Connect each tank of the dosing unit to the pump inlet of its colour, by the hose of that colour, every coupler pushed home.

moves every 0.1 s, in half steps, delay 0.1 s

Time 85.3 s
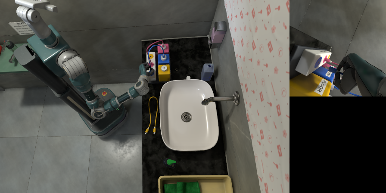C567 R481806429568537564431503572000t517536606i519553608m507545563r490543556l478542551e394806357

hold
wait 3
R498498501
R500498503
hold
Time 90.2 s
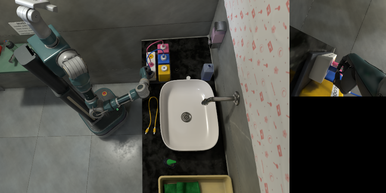C567 R481815429568537563431501573006t517531606i518562607m507543570r490541562l479540555e391807358

Rt500497500i499503500r500500502
Rl500500502
Ri500499500r500500502
hold
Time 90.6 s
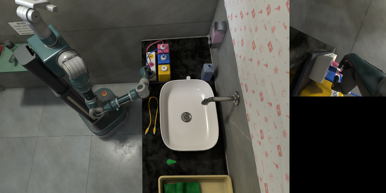C567 R481815429568537563431501573015t517526606i517568607m507543574r490541564l478540558e391807358

R496498498r500499501l501500501
R482490486500504503500r500499501
R468482472498510507500e463496486
R464480457495522516500l500499501e450494481
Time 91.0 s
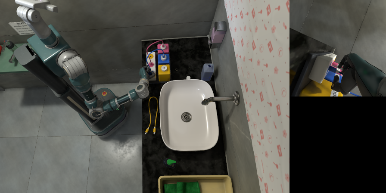C567 R479814427569538562433500574014t517526606i517567607m507543574r490540566l479540559e387807357

R473484445494532525500e447492481
R483490440493540531500e454490483
R492498438493546533500e460492488
R498502438493548533500e468494495
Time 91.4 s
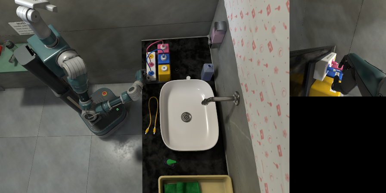C567 R475812415573554543453493588014t517526606i517567607m507543574r490540566l478539559e377805353

R500504439496548534500
R505504438497548532500
R506506437497550532500
R508508435498550530500e494490479
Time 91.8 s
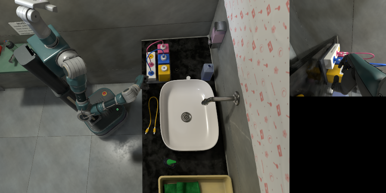C567 R475813402569570519484489598014t517526606i517567607m507543574r490540566l478539559e373804353

R507510434498550530500e498490478
R507510434498552527500
R505510435498552527500
R504510434497552525500
